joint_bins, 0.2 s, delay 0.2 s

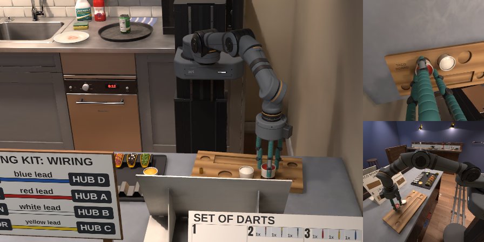R joints -17 -11 65 56 -19 69 -21, 645 280 946, 0 1 -100, 50 -87 -1, 50. Torso joints 863. Base. Camera 2099 144 1917, -87 -10 -48, -10 100 -3

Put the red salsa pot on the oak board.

128 128 132 129 130 122 130 88 128 128 128 128
